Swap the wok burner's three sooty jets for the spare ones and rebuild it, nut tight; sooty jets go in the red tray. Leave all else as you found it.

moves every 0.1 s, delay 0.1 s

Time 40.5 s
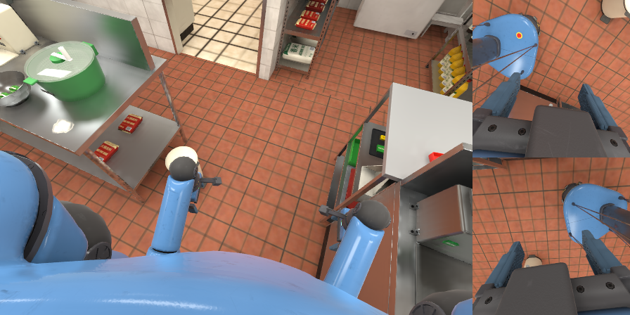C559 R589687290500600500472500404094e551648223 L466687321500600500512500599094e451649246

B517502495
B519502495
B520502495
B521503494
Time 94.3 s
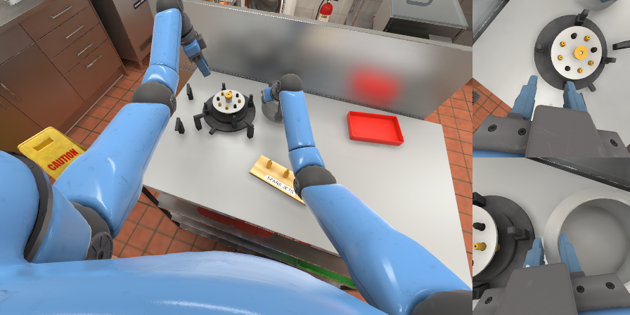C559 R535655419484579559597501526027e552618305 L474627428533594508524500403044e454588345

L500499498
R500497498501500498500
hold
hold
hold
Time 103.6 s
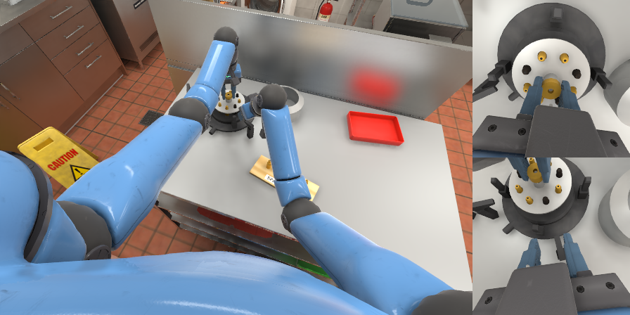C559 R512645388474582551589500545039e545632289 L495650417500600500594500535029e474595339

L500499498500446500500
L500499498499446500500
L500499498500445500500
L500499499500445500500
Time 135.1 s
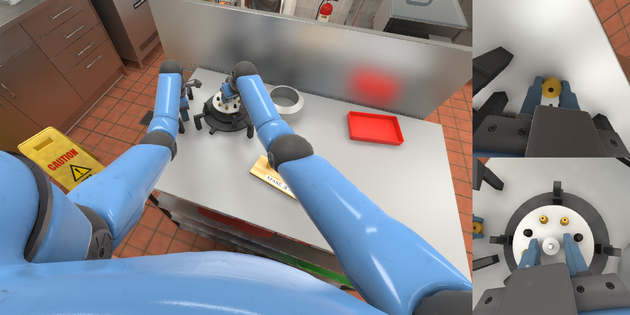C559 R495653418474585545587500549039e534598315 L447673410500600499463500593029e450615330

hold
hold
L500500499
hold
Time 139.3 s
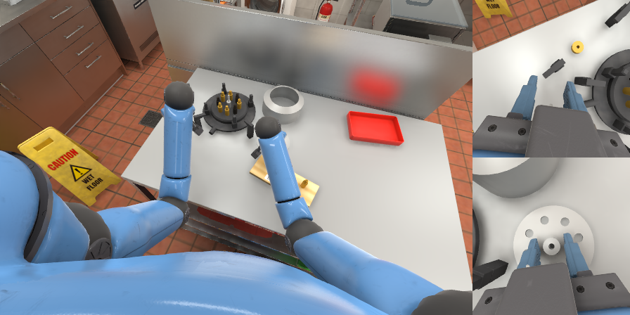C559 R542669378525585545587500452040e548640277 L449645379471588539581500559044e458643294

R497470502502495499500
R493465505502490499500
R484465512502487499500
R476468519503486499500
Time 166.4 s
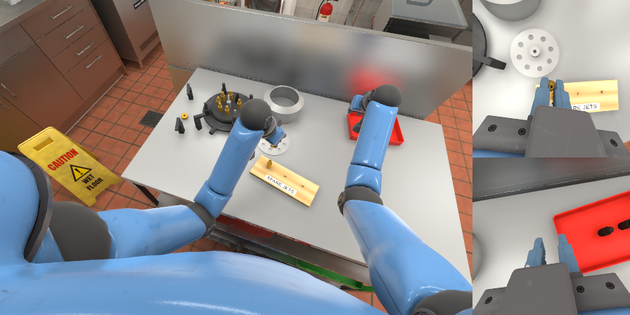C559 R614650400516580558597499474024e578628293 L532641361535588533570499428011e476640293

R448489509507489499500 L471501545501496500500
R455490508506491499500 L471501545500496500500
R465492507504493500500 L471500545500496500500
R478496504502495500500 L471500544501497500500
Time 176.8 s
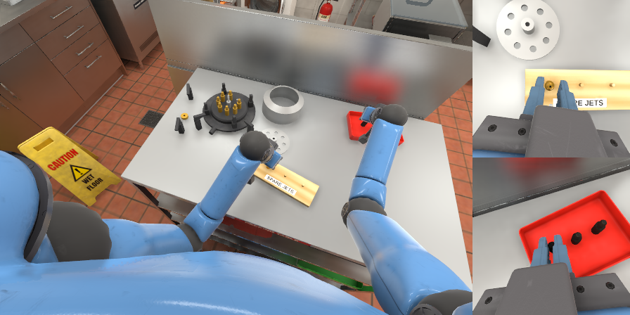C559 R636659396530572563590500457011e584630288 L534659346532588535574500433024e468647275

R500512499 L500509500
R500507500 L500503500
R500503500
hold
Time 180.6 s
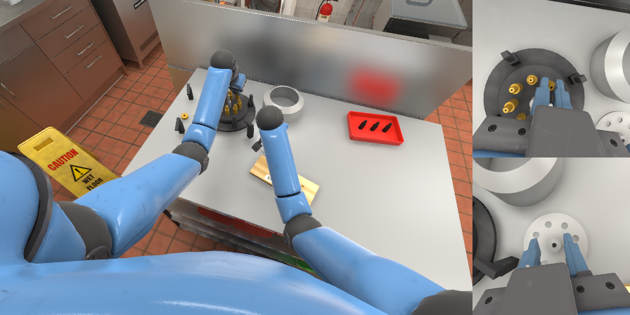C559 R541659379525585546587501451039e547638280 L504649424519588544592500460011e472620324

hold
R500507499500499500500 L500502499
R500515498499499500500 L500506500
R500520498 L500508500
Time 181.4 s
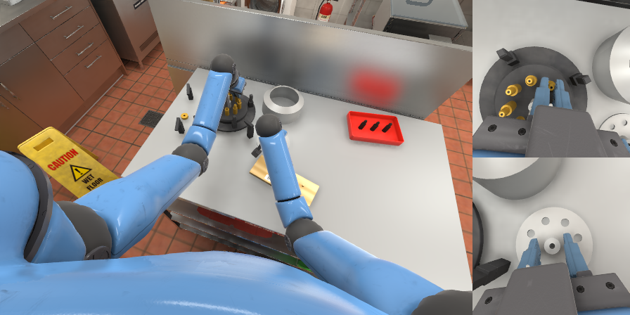C559 R541670378525586545588500452039e548640277 L504654424519588544592500460011e472621323

R500501500
hold
hold
R500499499500500500477 L499500500500500500513
hold
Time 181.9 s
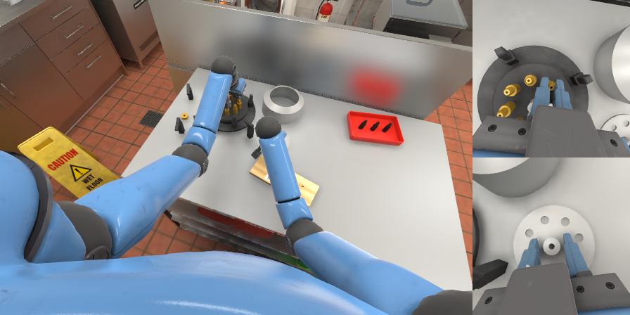C559 R541670378525586546588500452039e548640277 L504655424519588544592500460011e471621323

hold
hold
R500500500
hold
L500498500
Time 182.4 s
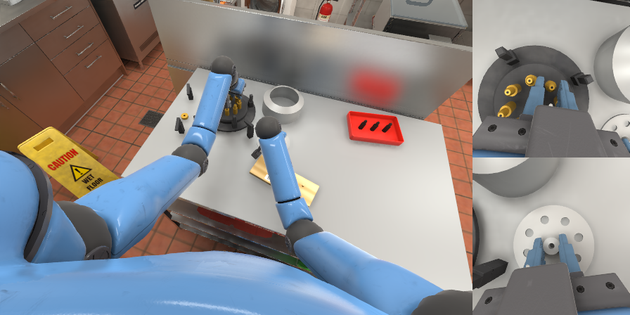C559 R541670378525586546588500452026e548640277 L504655424519588544592500460024e471621323

L500490500500499500500
L499481500499497500500
L497479499498491501500
L494482499497485501500
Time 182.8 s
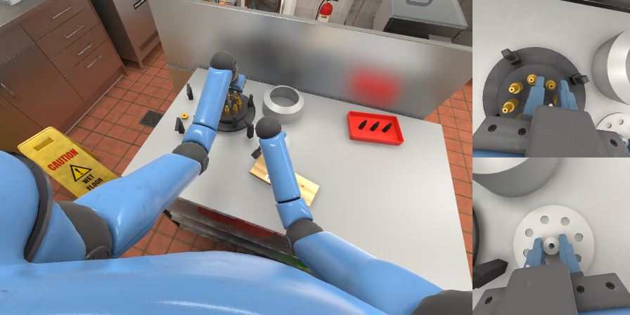C559 R542670378525586546588500452026e548640277 L503648424516588544594500467024e472619324

L489485498496482501500
L485488497496482501500
L483492496497482501500
L481496496496482501500
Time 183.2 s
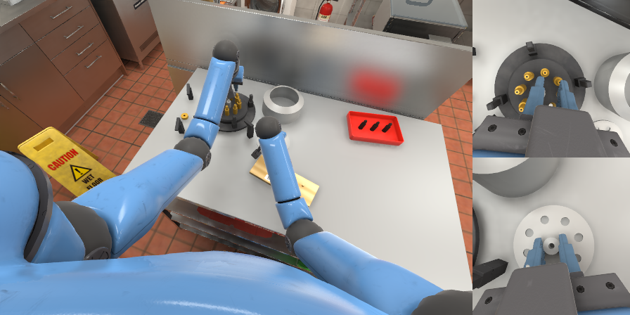C559 R541670378525586546588500452026e548640277 L497643423503591542600500494024e474617326

L480499496496482500500
L480501495496482500500
L480503495496483500500
L481503495496483499500
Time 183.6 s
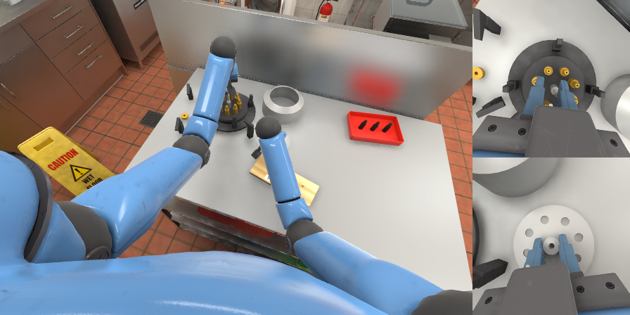C559 R541670378525586546588500452026e548640277 L488643421492593535598500521024e473615327

L481503495496482499500
R500498500500499500500 L481504495497482499500
R499486500500496500500 L481505495497483499500
R499471501500492500500 L481505495496482498500
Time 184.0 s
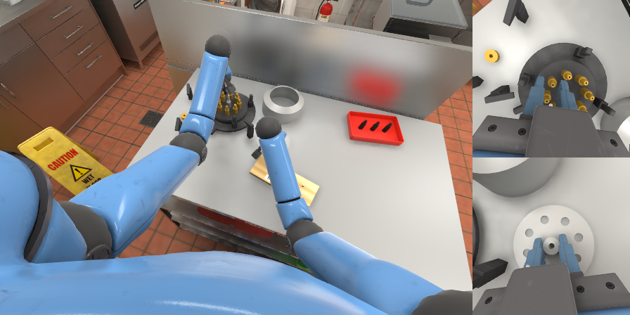C559 R541668378523586546589500454026e548640277 L480645418485595527588500547024e470615328

R498457502501488500500 L482503495497482498500
R497449501501484500500 L482504494497483498500
R494448503500483500500 L482504494497483497500
R490453507500484499500 L482504494497482497500
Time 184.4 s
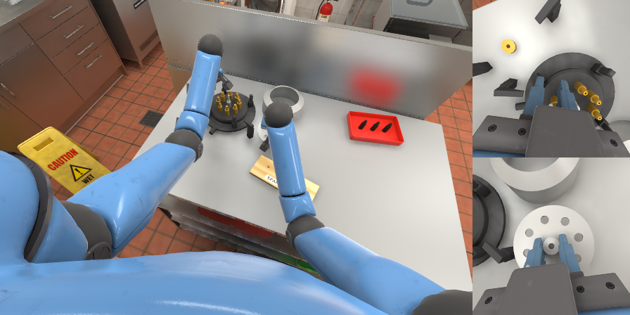C559 R540649379512586550597500475026e548637282 L472647416483597518572500569024e467613330

R481463516501485499500 L482505495498482498500
R472473525501485500500 L482505495498482497500
R464484530500484500500 L483504495498483497500
R460491532500483500500 L482504495498483497500
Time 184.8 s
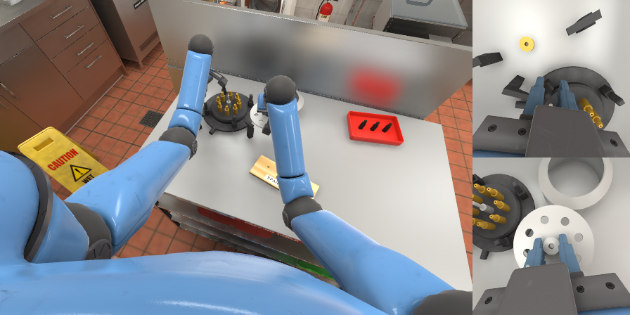C559 R528637389501586551600500499026e545629293 L464650414483598510551500586024e463612331

R460497533501483500500 L483505495498482496500
R460500534501483501500 L484505494498482496500
R459502533500483501500 L484506495499483497500
R460502533500483500500 L484507495499483497500
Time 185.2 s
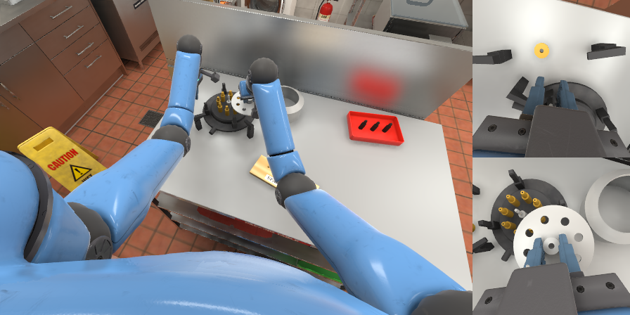C559 R510638404487586549597500525026e539617304 L457652412487599503526500597024e459612332

R462503531501483500500 L485508495499483496500
R465504528501485501500 L486509496500483496500
R475507519501489501500 L487510496500482497500
R487509510501493500500 L488511496500482497500
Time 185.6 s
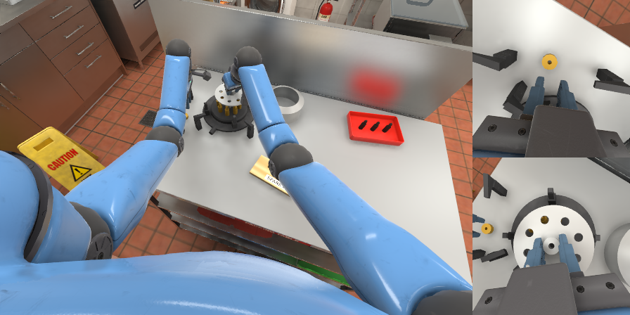C559 R496641416476586545589500546026e535601314 L451657410492600500499500600024e454613331

R495507504500496500500 L490512496501483496500
L492514497501483496500
L495516498501483496500
L497516498501484497500
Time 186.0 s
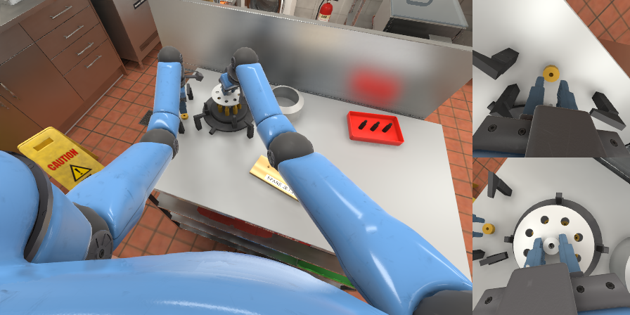C559 R494643418474586544587501549026e534597315 L447664409498600499472500596024e451615330

L498509499501490498500
L500502500
R500498499501500500500 L501499500500499500500
hold
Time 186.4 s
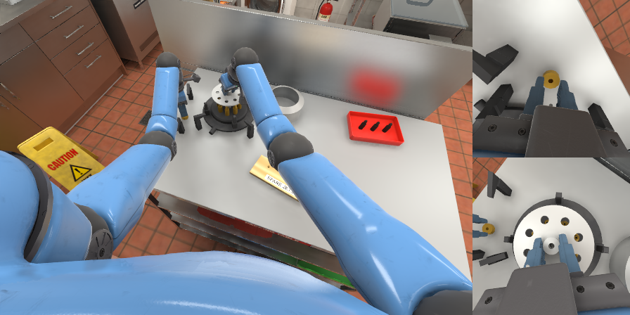C559 R494643417475586545587500549026e534598315 L446666409500600500463500593024e450615330

hold
L500499499
hold
L499499499
hold
L500499498
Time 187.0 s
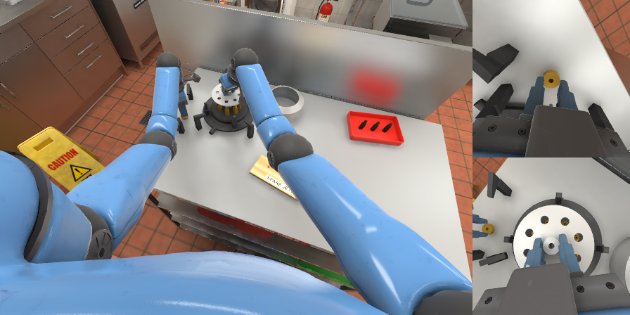C559 R494643417475586545587500549026e534598315 L446666409500600500463500593024e450615330

hold
L500499499
hold
L500499499501500500520
hold
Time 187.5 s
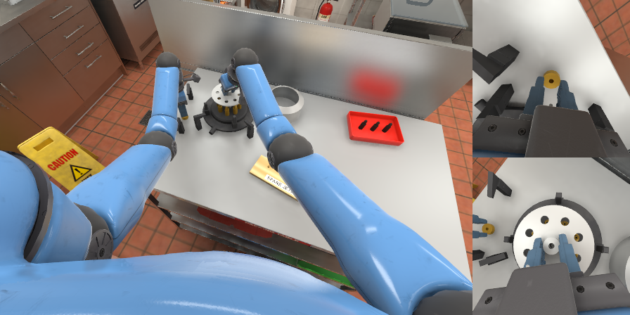C559 R494643417475586545587500549026e534598315 L446666409500600500463500593024e450616329

hold
hold
hold
hold
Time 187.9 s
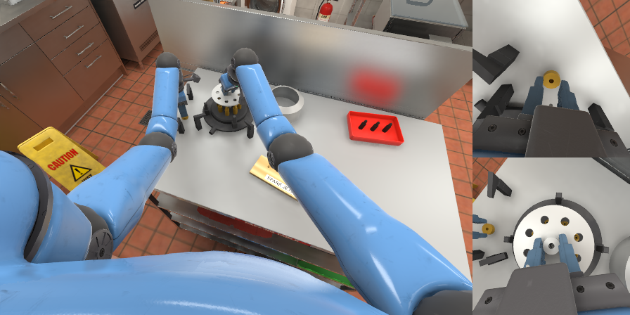C559 R494643417475586545587500549026e534598315 L446666409500600500463500593041e450616329

hold
hold
R501499499 L500503500
R501503499 L499511500
R501507499500501500500 L499516500
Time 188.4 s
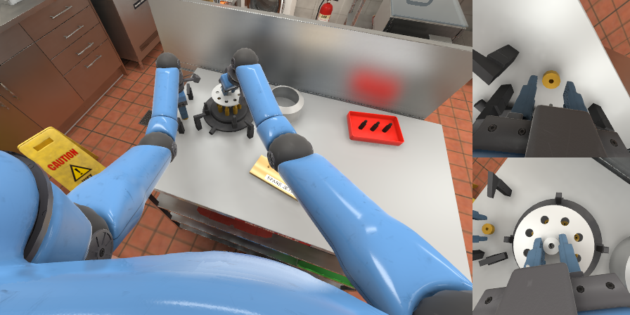C559 R494643418475586545587500549026e534598315 L446667409500600500463500593044e450616329

R500508499 L500515500
R500507499 L500509499
R500507499 L500503499
R500507499 L500500499
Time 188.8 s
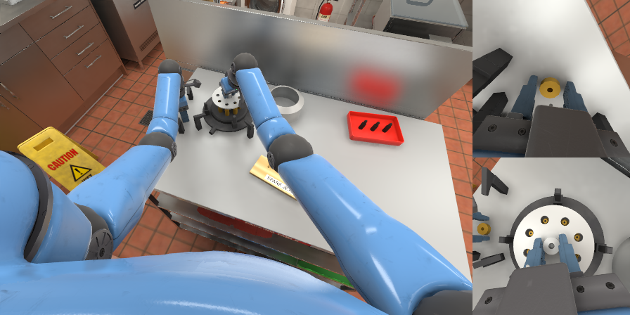C559 R495648417475586545587500548026e534599315 L446673409500600500463500593044e450616329

R500506499
R500506499
R500506499
R500504499
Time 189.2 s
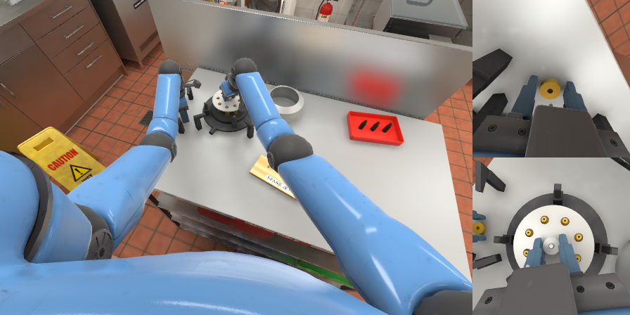C559 R494652417475586545587500548026e534598315 L446673409500600500463500593044e450616329

hold
hold
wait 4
R501498499
hold
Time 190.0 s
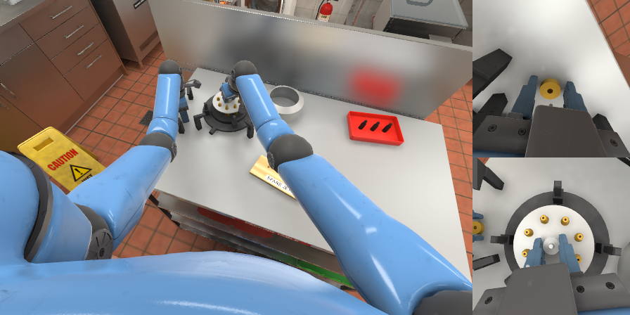C559 R494653417475586545587500548026e534599315 L446673409500600500463500593044e450616329

hold
R500499500501500500513 L500499499500500500476
hold
R500499499500500500500
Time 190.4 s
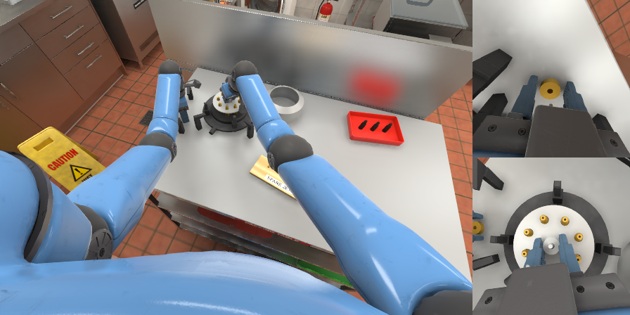C559 R495653418475585545587500549026e534599315 L446673409500600500463500593044e450616329

hold
hold
hold
R500499499 L500498500
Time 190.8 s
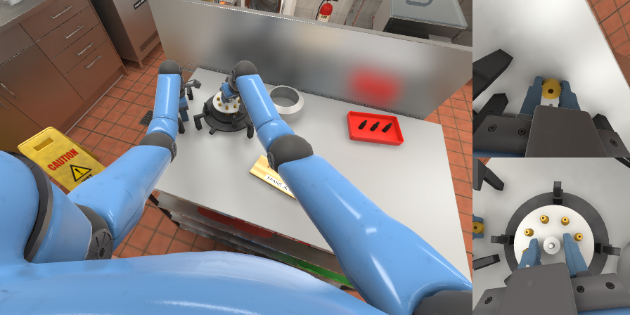C559 R495652418475585545587500549039e534599315 L446673409500600500463500593029e450616329

R500491499 L500487500500497500500
R500482499 L501472500500493500500
R502478499 L504458500500488500500
R505479498500501500500 L509451500500485500500
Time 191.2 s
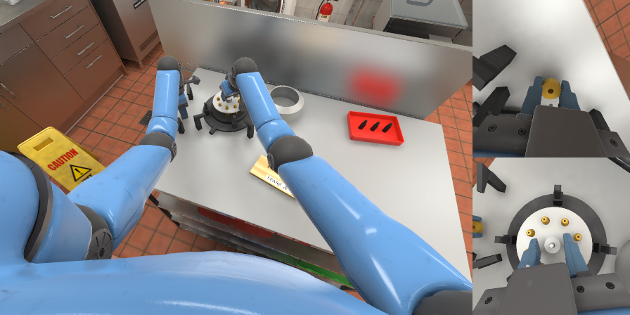C559 R495647417475585545587500549039e534599314 L446665409500600500456500590029e450615330

R513485495501503501500 L521456502500484500500
R523493492502504501500 L535466504500484500500
R534499489502506501500 L546477506500484500500
R543502487503507502500 L551484507500483500500
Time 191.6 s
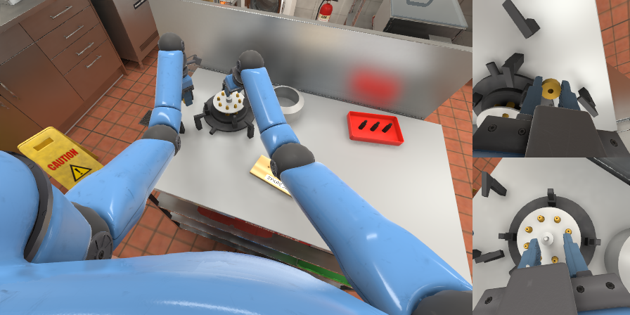C559 R502642415476584548590500544039e539609310 L458648411500600501435499576029e457610334

R546503485503508502500 L553490507500483500500
R546503485503508501500 L554493508500483500500
R544503485503507501500 L552495507500484500500
R542503486503507501500 L548497507500485499500
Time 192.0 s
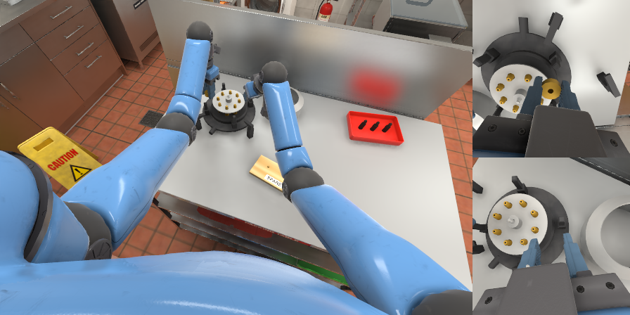C559 R522643409481581555594500533039e548623301 L481644414499600500418499557029e469601338

R534502489502506500500 L536503505500488499500
R525501492501505500500 L521508503501492500500
R513501495 L509507501501496500500
hold
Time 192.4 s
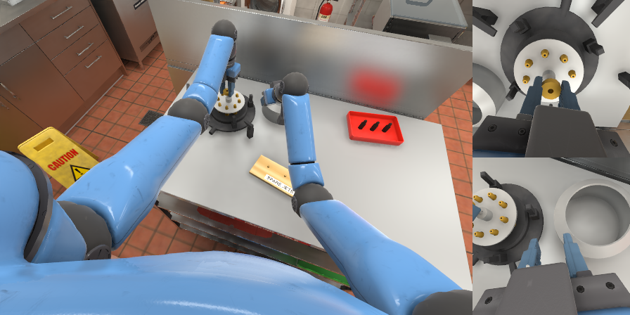C559 R536644404484580558597500525039e553628296 L495646416499600500410499543029e474595339

hold
R499499500
hold
L500500500
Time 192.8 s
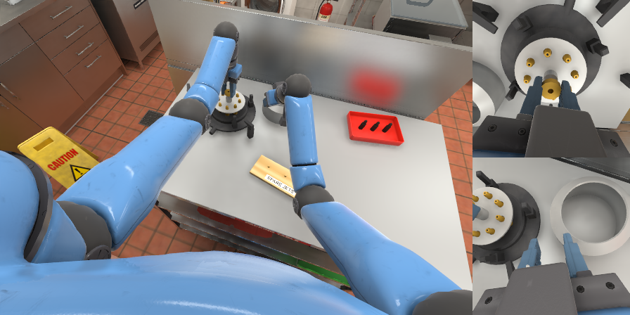C559 R536644404485580558597500525039e553628296 L495646416500600501410499543029e475595339

hold
L500499500
hold
L500499500
hold
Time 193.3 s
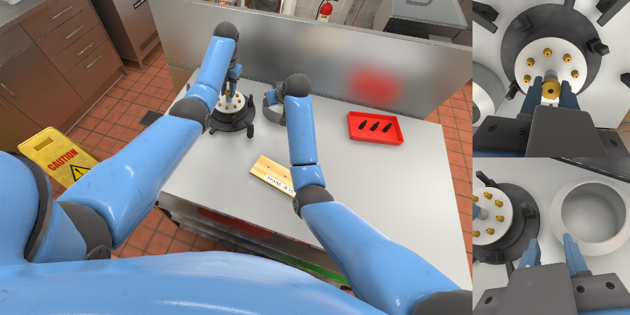C559 R536644404485580558597500525039e553628296 L495646417500600501410499543029e475595339

L500500499
L500502499499500499500
L500503499
L499503499
